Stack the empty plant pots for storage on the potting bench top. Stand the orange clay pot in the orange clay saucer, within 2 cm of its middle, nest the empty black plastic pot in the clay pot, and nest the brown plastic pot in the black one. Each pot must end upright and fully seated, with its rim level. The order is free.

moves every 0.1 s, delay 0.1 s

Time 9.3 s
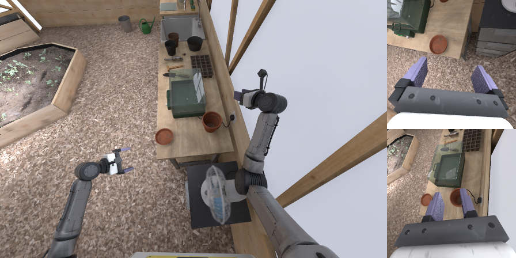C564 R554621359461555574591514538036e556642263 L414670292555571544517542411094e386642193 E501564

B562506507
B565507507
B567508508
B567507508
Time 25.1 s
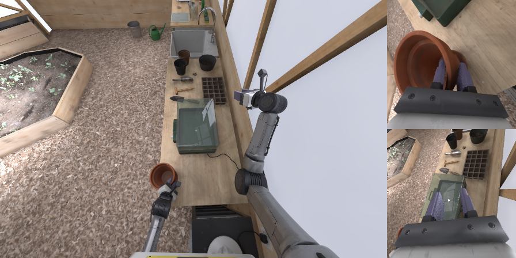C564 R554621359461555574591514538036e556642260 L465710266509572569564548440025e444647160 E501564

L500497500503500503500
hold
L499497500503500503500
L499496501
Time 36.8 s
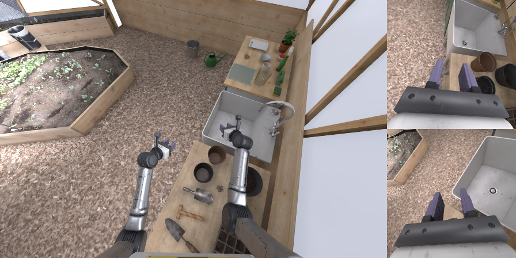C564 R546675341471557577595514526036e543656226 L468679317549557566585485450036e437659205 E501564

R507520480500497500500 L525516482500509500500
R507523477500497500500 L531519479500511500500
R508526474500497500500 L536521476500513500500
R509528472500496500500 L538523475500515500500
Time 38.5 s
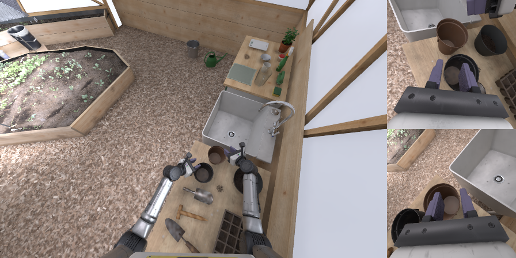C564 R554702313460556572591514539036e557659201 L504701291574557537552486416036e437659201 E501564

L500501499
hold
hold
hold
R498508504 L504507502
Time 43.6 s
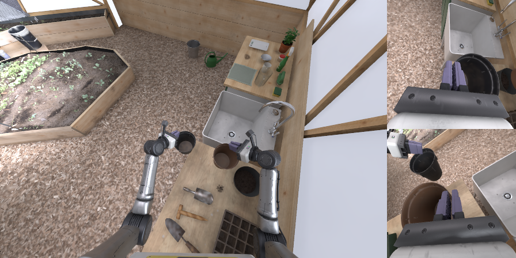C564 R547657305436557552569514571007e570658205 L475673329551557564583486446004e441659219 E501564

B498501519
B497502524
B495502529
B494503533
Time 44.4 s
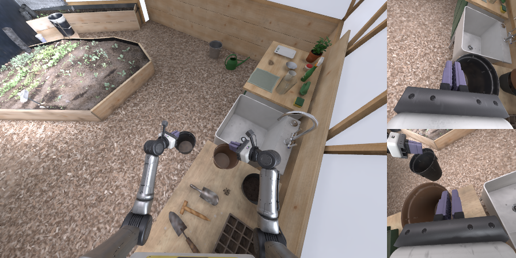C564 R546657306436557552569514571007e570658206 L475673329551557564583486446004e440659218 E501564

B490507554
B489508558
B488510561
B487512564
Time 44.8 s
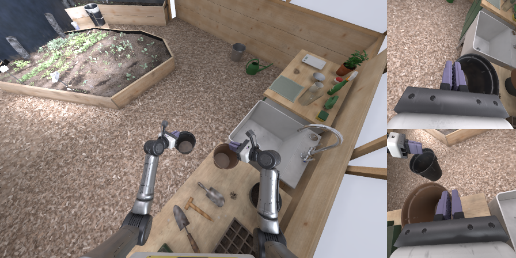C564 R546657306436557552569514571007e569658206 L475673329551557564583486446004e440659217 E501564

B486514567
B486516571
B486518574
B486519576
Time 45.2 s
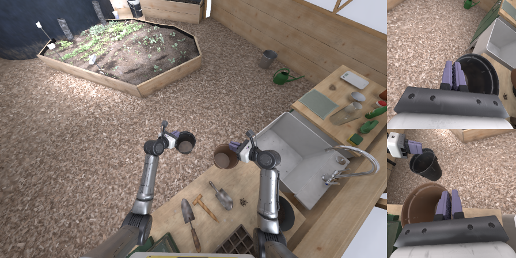C564 R546657306436557552569514571007e569658206 L475673329551557564583486446004e439659217 E501564

B486522578
B487524580
B488526582
B489527583
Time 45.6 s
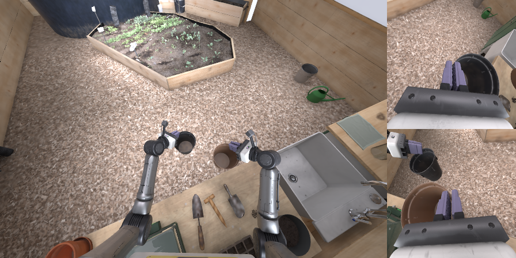C564 R546657306436557552569514571007e568658207 L475673329551557564583486446004e439659217 E501564

B490529584
B492531585
B494532586
B496532586
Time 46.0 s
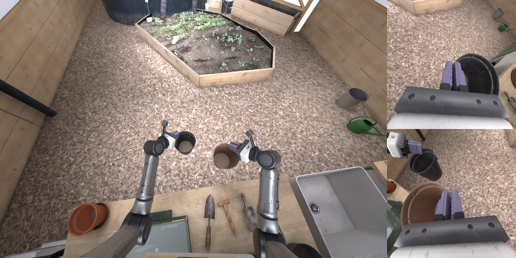C564 R546657306436557552569514571007e568658207 L475673329551557564583486446004e439659217 E501564

B499532586
B501532587
B502532587
B504531585
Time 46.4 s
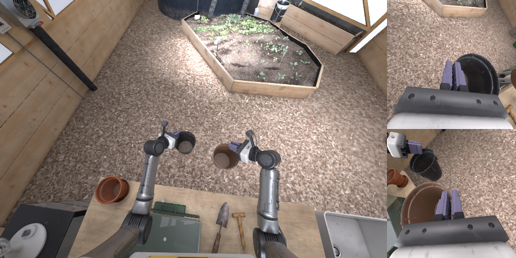C564 R546657306436557552569514571007e568658207 L475673329551557564583486446004e439659218 E501564

B506529584
L501499501 B508528583
B509526581
B510525579
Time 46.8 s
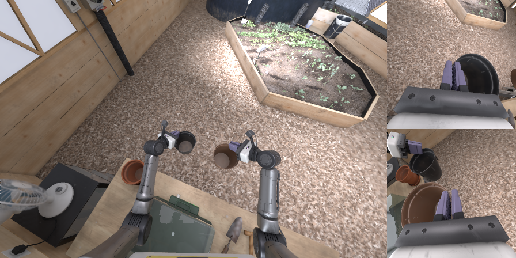C564 R546657306436557552569514571007e569658208 L475673329551557564583486446004e439659218 E501564

B511523578
B512520576
B512518573
B512516570
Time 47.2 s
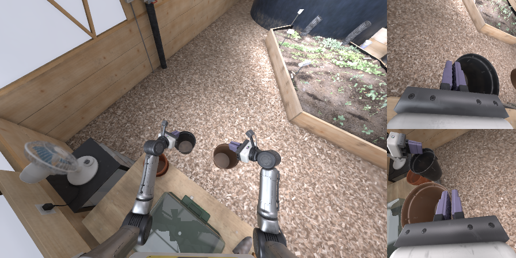C564 R546657306436557552569514571007e569658207 L475673329551557564583486446004e440659219 E501564

B512514567
B511512564
B511511561
B510509557
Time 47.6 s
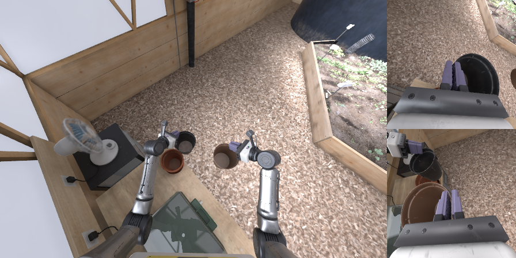C564 R546657306436557552569514571007e570658207 L475673329551557564583486446004e440659219 E501564

B509507553
B508506549
B508505546
B507504541
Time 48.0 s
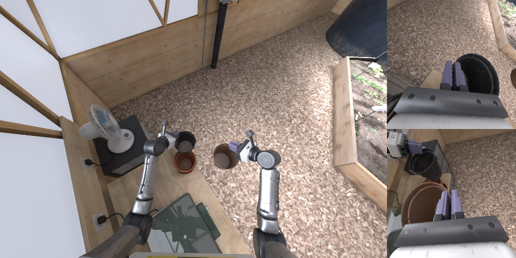C564 R546657305436557552569514571007e570658207 L475673329551557564583486446004e441659219 E501564

B506504537
B505503532
B504502528
B503501523
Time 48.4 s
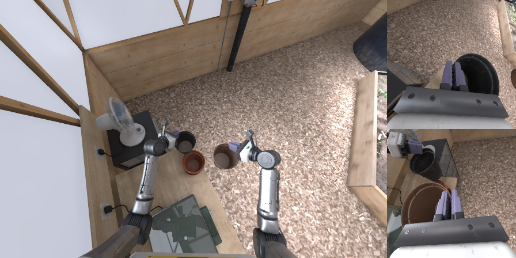C564 R546657306436557552569514571007e570658206 L475673329551557564583486446004e441659219 E501564

B502501518
B502501513
B501500509
hold
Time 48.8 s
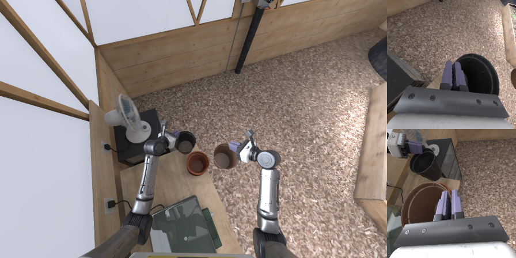C564 R546657305436557552569514571007e570658205 L475673329551557564583486446004e441659219 E501564

hold
hold
hold
hold
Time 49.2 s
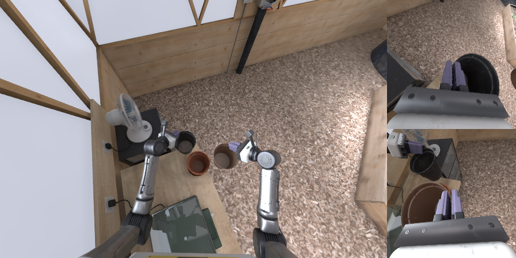C564 R546657305436557552569514571007e570658205 L475673329551557564583486446004e441659219 E501564

L507501492
L516503484500501500500
L525506474e523501475
L531507468500502499500e533499468
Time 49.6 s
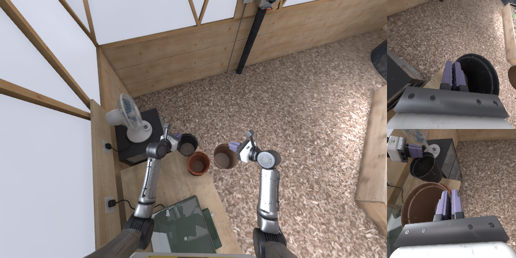C564 R546657306436557552569514571007e570658205 L481674323552557564583487445004e446659213 E501564

L535509463500502499500
L533513464500502500500
L525528473
L516541484499501499500
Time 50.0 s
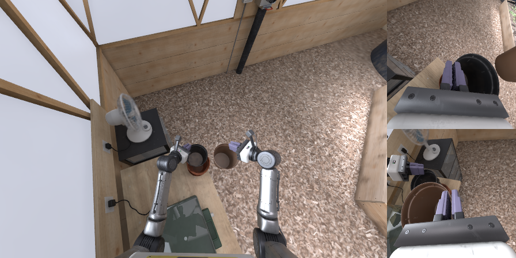C564 R546657305436557552569514571007e570658205 L495682308553557563581487443004e456657199 E501564

L506546493499501499500e490502499
L501543498e486503506
L499535500e489502507
L499527500e492501507
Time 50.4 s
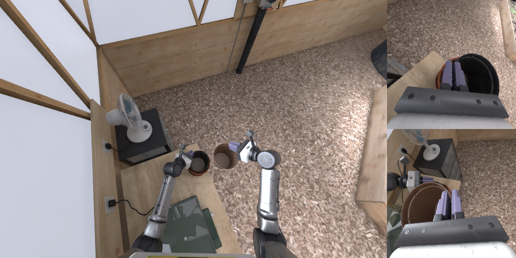C564 R546657305436557552569514571007e570658205 L497700307554557562581486443004e452658200 E501564

L499521500e494501506
L500517500e495501505
L500509500e497501503
Le499500501
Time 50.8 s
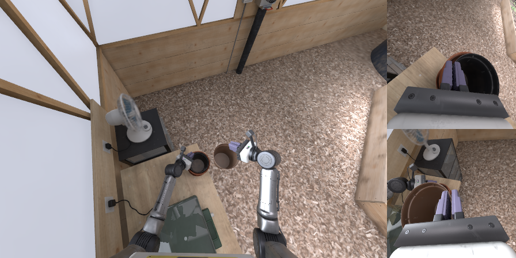C564 R546657305436557552569514571007e570658205 L496707307554557562581486443004e450659202 E501564

hold
hold
L500500500500500501516
hold
hold
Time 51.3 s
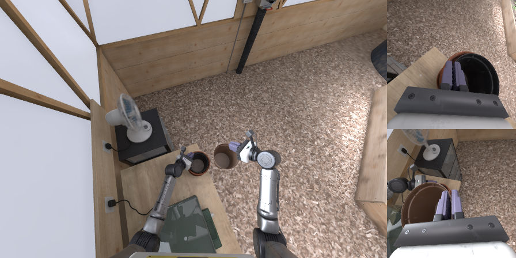C564 R546657305436557552569514571007e570658205 L496707307554557562581487443005e451659202 E501564

hold
hold
hold
L500499500
L499490499
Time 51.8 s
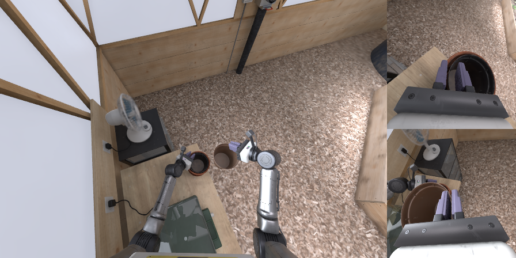C564 R546657305436557552569514571007e570658205 L496707307554557562581486443020e451659202 E501564

L497480497500500500540
L488471494
L478468491e489500482
L465470489e477500482
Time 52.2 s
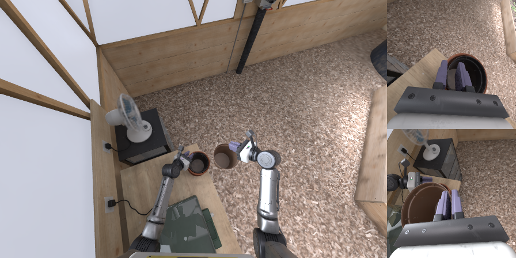C564 R547657305436557552569514571007e570658205 L491696304553557562581486443020e450658196 E501564

L458475488e470500483
L458478488e469499485
L462481489e471498487
L471485492e477498491
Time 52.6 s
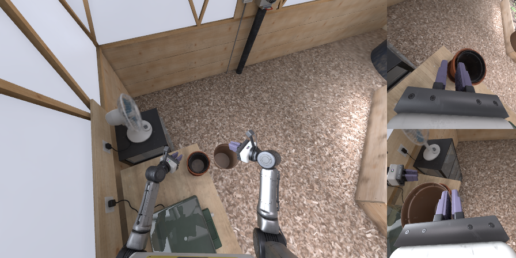C564 R546657305436557552569514571007e570658205 L473686299553557562581487443029e437658189 E501564

L480490495
L490495498
hold
hold
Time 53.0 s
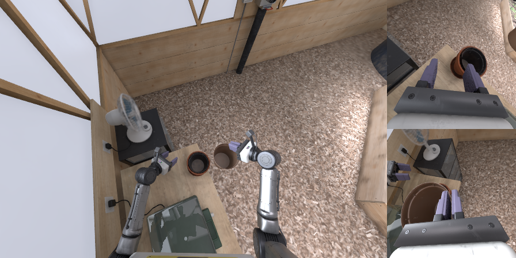C564 R546657305436557552569514571007e570658205 L468683298554557562581486443060e433657188 E501564

hold
hold
hold
R491505500500502500500
R481512501500505500500
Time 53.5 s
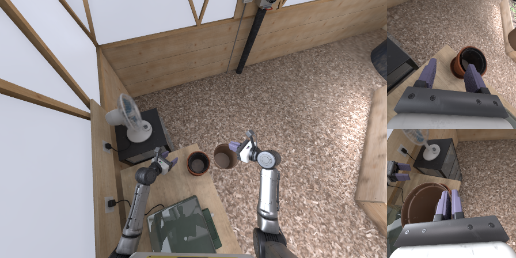C564 R545658306437557553570514570007e569659204 L468683298554557562581486443060e433657188 E501564

R469519501500508500500
R463524501500509500500
R458527501500510500500
R457529501500511500500
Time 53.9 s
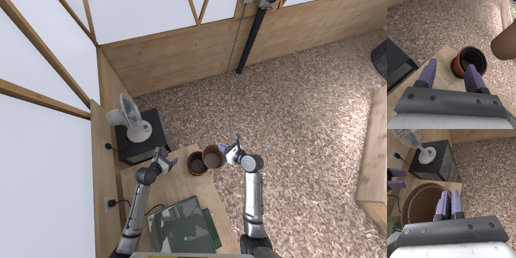C564 R530668306444557561579513560007e552659199 L468683298554557562581486443060e433657188 E501564

R463535501500510500500
R472542501499507500500
R485545500499504500500e492498496
R495544500
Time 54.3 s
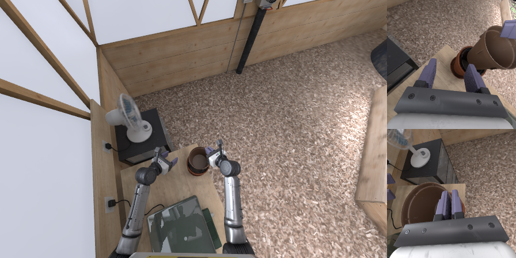C564 R517685307451557566585513551007e540658195 L468683298554557562581487443060e433657188 E501564

R502537499
R502528500
R501521500
R501517500
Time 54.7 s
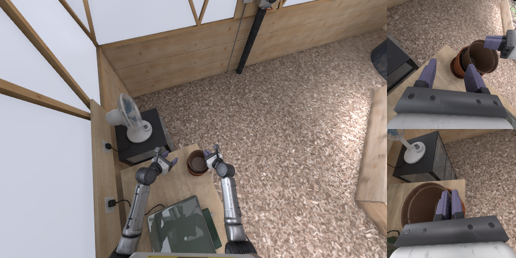C564 R517699307452557567585513551007e543658196 L468683298554557562581486443060e433657188 E501564

R501510500
hold
hold
R500500500500500500513
hold
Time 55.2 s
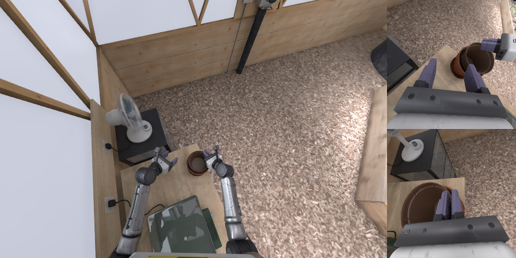C564 R517701307452557566585513551007e543658196 L468683298554557562581486443060e433657188 E501564

hold
hold
R500498499
R501489498
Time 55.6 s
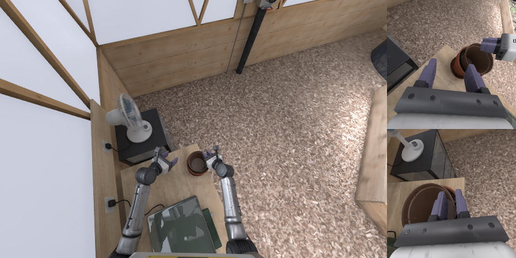C564 R517701307452557566585513551020e543658196 L468683298554557562581486443060e433657188 E501564

R503479496500500501540
R511470491501500501540
R521466485501500500540
R531468480500500500540e520499479
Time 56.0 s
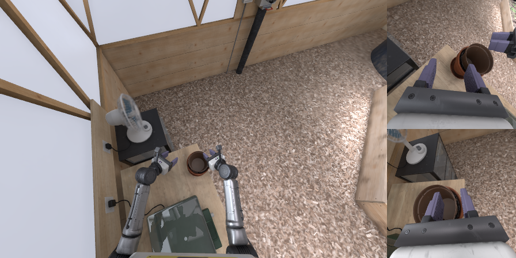C564 R522689303451556567585513551046e544658190 L468683298554557562581486443060e433657188 E501564

R536472478500500500534
R538475478
R533478480
R526483485
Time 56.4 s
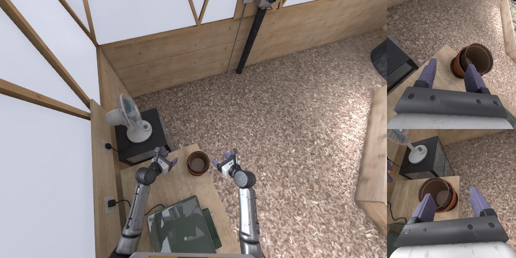C564 R537678293451556567585513551080e554656181 L468683298554557562581486443060e433657188 E501564

R518488490
R508494495
R502498498
R500500500
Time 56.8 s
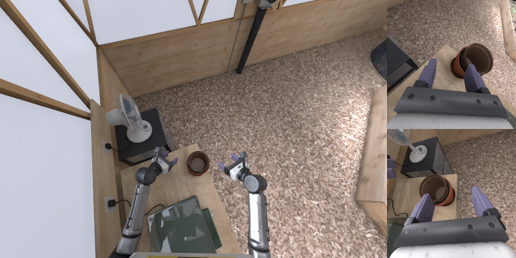C564 R542674290451556567585513551080e558656178 L468683298554557562581486443060e433657188 E501564

hold
hold
hold
hold
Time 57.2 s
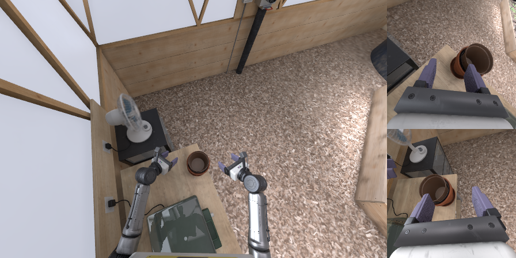C564 R542675290451556567585513551080e558656178 L468683298554557562581486443060e433657188 E501564

hold
hold
hold
hold
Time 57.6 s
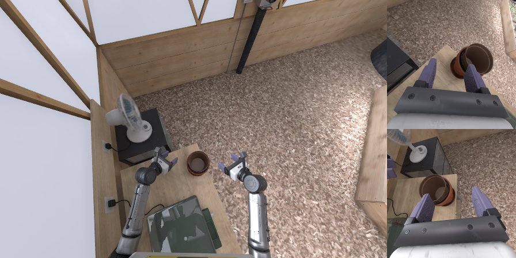C564 R542675291451556567585513551080e558656178 L468683298554557562581486443060e433657188 E501564

done
